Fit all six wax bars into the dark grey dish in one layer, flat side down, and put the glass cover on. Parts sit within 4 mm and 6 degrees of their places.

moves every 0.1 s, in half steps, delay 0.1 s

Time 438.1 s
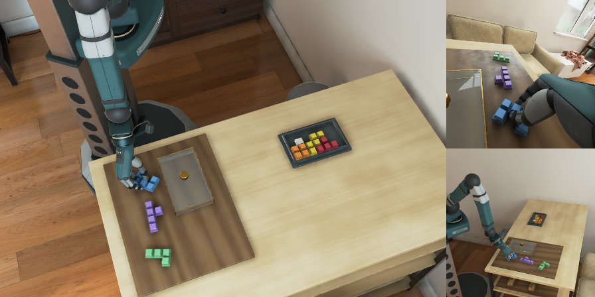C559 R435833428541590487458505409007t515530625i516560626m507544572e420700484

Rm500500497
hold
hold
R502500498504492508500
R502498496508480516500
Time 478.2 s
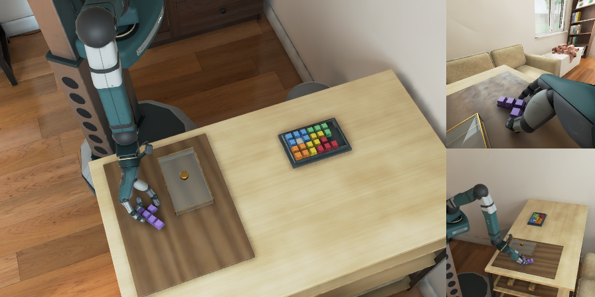C559 R441834405560566455439500420031t515515624i515578626m507543574e423715472

Rt500506500i500494500
Rt499500500i500498500
Rt500504499i501494499m500500499
Rm500500497
Rt500505499
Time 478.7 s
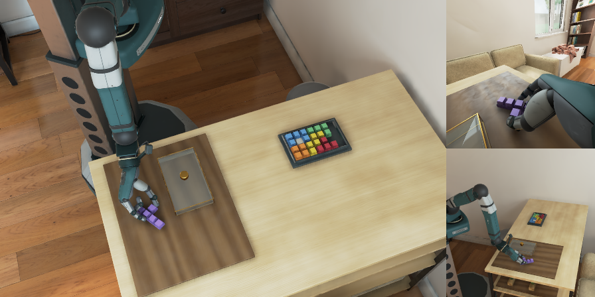C559 R441834405560566455439500420025t515519624i515573626m507543574e423715472

Ri500495499m500500497
Rm500500497
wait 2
R502498498508494512500
R502496496517486524500
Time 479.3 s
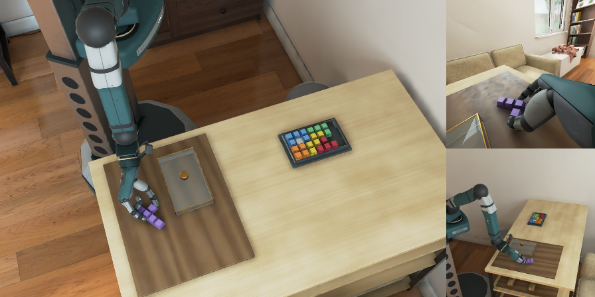C559 R441834405560566455440500420024t515519624i515573625m507543569e423715472

R504494494521478534500
R504494492523470537500
R504494490521464542500
R504494490519458544500
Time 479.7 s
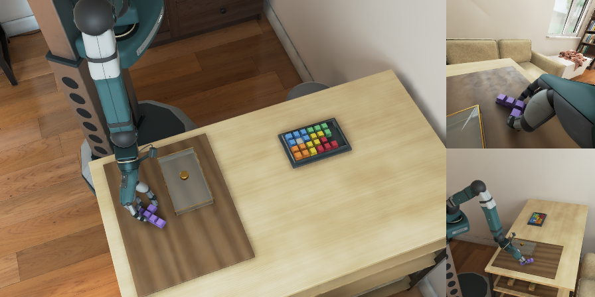C559 R442833405548584474453500412024t515519624i515572625m507543569e423709476

R506496490515454544500
R508496492509452542500
R508498494505450540500
R510498494501448540500
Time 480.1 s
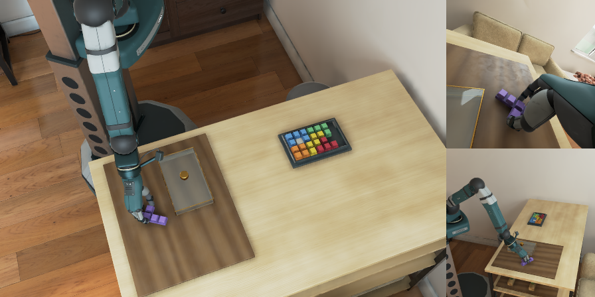C559 R442833403523597496485499401024t515519624i515572625m507543569e423707478

R510498496497448538500
R510500496495448536500
R508500498491448536500
R508500500487448536500
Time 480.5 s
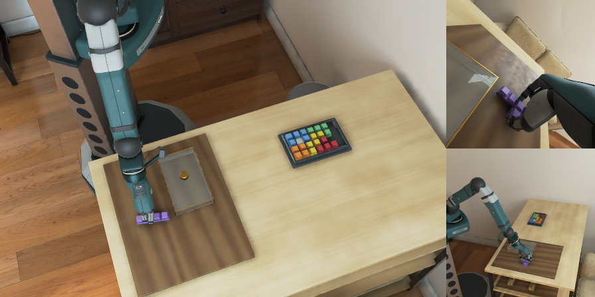C559 R442833402492600497529500404024t515519624i515572625m507543569e426707478

R510502502481448536500
R510502504479450534500
R508504506475452535500
R506504506469456535500
